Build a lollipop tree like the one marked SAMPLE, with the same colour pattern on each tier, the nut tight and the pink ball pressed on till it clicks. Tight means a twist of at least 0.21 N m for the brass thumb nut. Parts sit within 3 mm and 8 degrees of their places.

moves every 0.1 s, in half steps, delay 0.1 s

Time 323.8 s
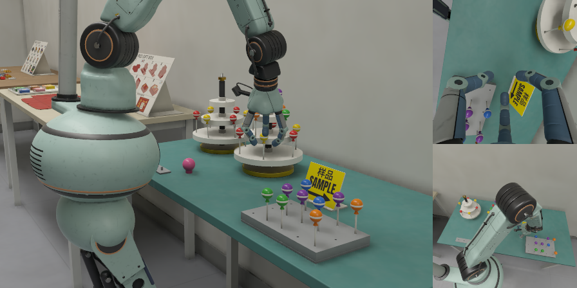C514 R529586580504595530592484536046t500469647i527515646m474515647e482453581

R570516396500510494500
R572516396499510496500
R572516396497508495500
R572516396498508493500
R572516398500510494500
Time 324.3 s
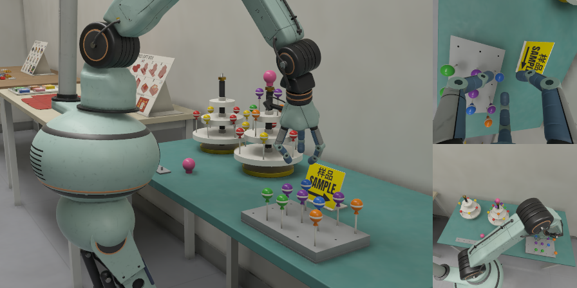C514 R549590552511595529594481529046t500469647i527515646m474515647e491466565

R572516398499508496500
R570518402499506496500
R563516412499506496500
R555514425
R545510440
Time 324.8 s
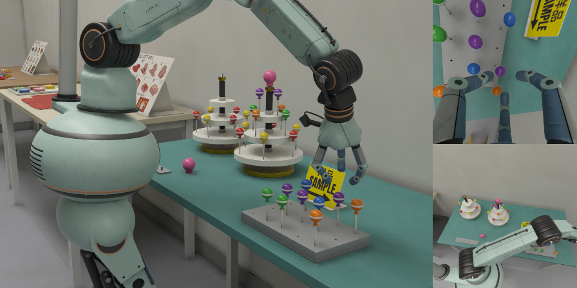C514 R568594526515594529595478523046t500469647i527515646m474515647e498486550

R534508454499502498500
R519504477
R506502493
hold
hold
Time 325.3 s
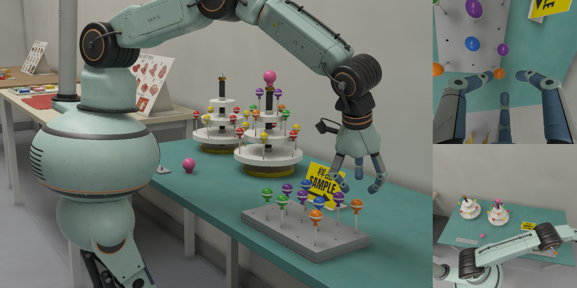C514 R574595518516594529595477522046t500469647i527515646m474515647e501498545

R499526502498500499500t500505500i496498500m505497500
R499550502
R499550502t500505500i496498500m505497500
R500538500t500505500i496498500m505497500
R500524500t500505500i496498500m505497500
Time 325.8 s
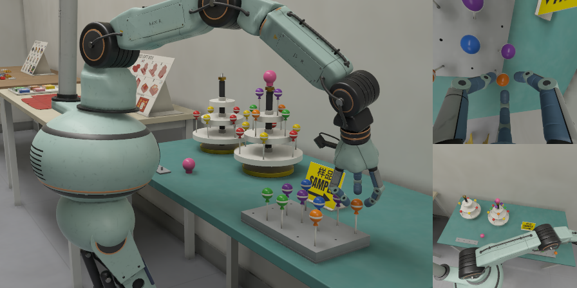C514 R574604518516595528595477523035t500475647i523513646m479512647e502502544

R499514502t500505500i496498500m505497500
Rt500505500i496498500m505497499
Rt500505500i496498500m505497499
Rt500505500i496498500m505497500
Rt500502499i498499499m503499499
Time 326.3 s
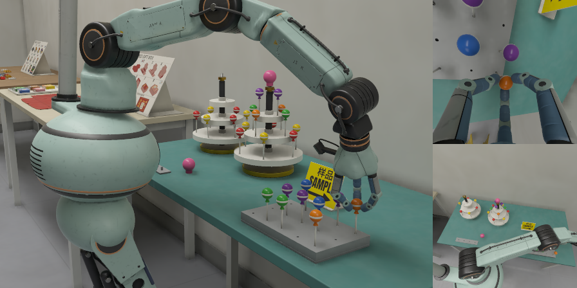C514 R574606518516595528595477522022t500482647i518511647m484509647e502504544

Rt500504497i494496496m507496496
Rt500507496i490494495m511494494
Rt500508496i489494495m511494494
Rt500507497i491495496m509495495
R501498498t500505498i493496497m507496496
R501482498
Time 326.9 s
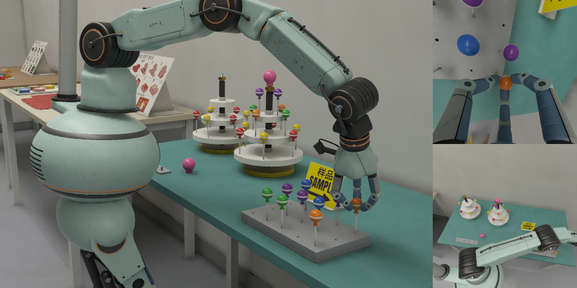C514 R574606518516595528595477522020t500483646i517510646m486508646e502504544

R500462500
R500442508
R503428520498498499500
R504426545498494499500
R505430568500492500500
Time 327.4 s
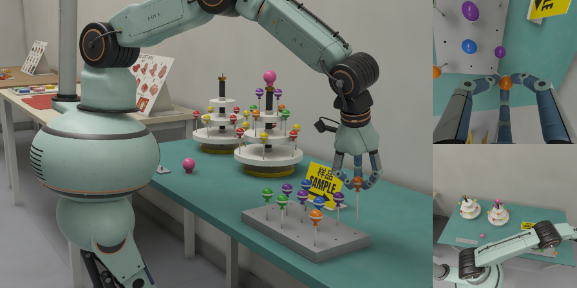C514 R574592521517595527594476524020t500482646i517510646m485508646e501495546

R505446574500490500500
R506462566498490499500t500507497i491495496m509496496
R503480540t500506498i492496497m508496497
Ri493496497m507497497
R500500500t500505498
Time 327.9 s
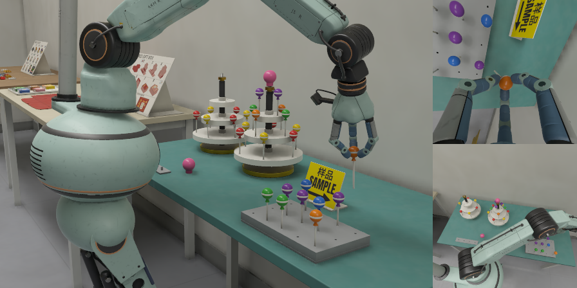C514 R575581537516595527592476530020t500483646i518510646m485508646e499481557

hold
R501498504502498501500
R502488530499494502500
R502476559498488501500
R501466584498484499500
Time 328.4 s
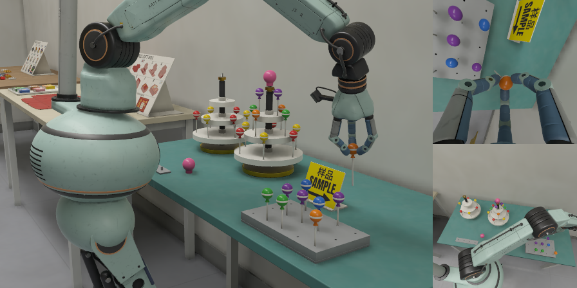C514 R575580541514595528591477533021t500483646i518510646m486508646e499480558

R498462599498480499500
R497458610498476501500
R493456615498476501500
R489454616498476501500
R485452614498476501500t500506497i492495496m508495496
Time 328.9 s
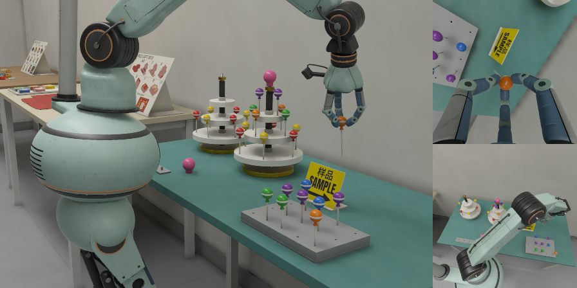C514 R573569570509596527583478552021t500483646i518510646m486508646e496468574

R483452614498476501500t500507497i491494496m509495495
R481452613499474502500t500506497i492495496m508495496
R480452611499474502500t500507497i491495495m509495495
R479452613499474502500t500508497i489494495m510495495
R477452614499474502500t500506497i491495496m508496496
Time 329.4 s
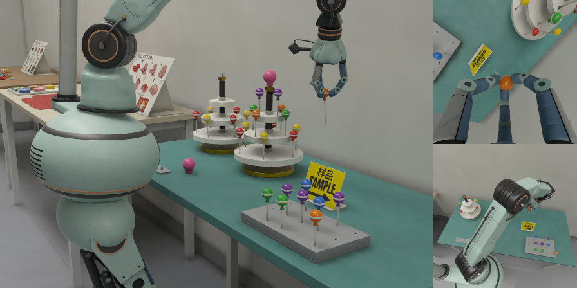C514 R567555601502597526568480571020t500483646i517510646m486508646e490458590

R475454614501474502500t500507497i490494496m509495496
R476456612501476502500i491495496m508496496
R475458614501476502500i490494495m509495495
R477462614501474502500t500508497m510494495
R476464616501474502500
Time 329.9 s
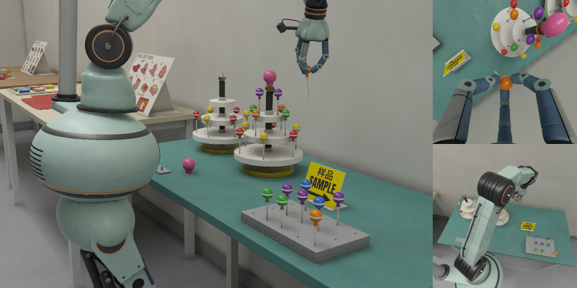C514 R560543633494597525549481585020t500483646i517510646m486508646e484454603

R476468618501474504500m510495495
R476474618503474505500
R473482621503474505500
R471490621503474503500
R465502619505474504500
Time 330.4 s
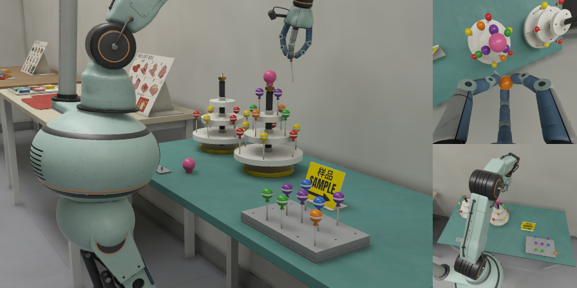C514 R552536666484596522527483595020t500483646i517510646m486508646e484457617

R460512615505474506500
R455526612505474506500
R451538609505474506500
R447548603505474506500
R443554596507474506500t500507497i491495496m509495496
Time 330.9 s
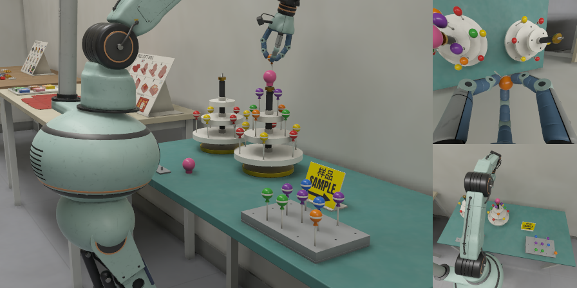C514 R539542697474595520503480598020t500483646i517510646m486508646e486467633

R440560591507476506500t500506497i492495496m508496496
R441566587505480504500t500507497i491495496m509495496
R444568586505482504500t500506497i492495496m508496496
R444566584505484506500t500507497i491495496m509495496
R453560576505490506500t500506497i492495496m508496496
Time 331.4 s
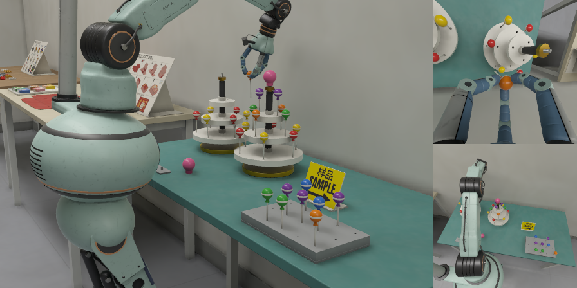C514 R522559721466592517484476596020t500483646i517510646m486508646e485480649

R460552565503494503500t500507497i491495496m509495496
R470540554t500508496i489494495m510495495
R479530542502500501500t500507497i491495496m508496496
R489516524t500505498i493496497m507497497
hold
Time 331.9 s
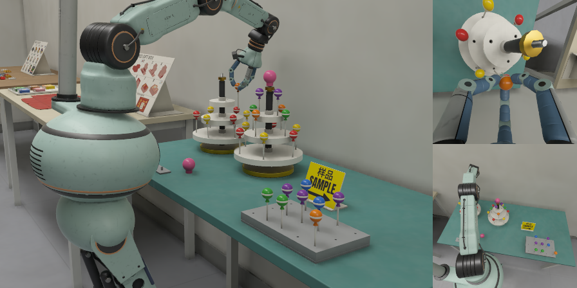C514 R513571736463591517480474595020t500483646i517510646m486508646e483495660

hold
hold
R500510500
R498518499
R498518499
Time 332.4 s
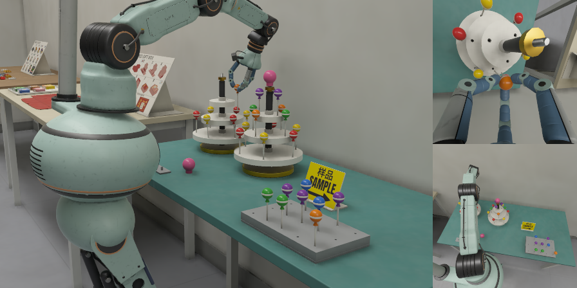C514 R513573737463591517481474595020t500483646i518510646m486508646e483496660

R500512500
hold
R501502498
hold
R500500500
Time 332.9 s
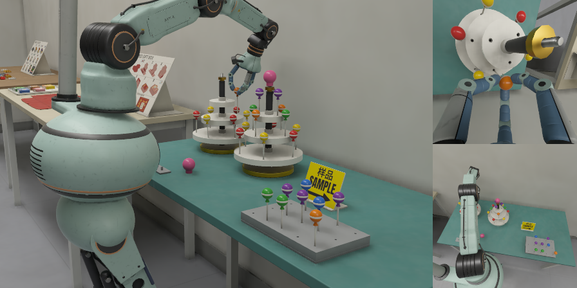C514 R513575736463591517481474595020t500483646i518510646m486508646e483497660

hold
R500502500
R501506498
R501506498
R499506502
R499506502
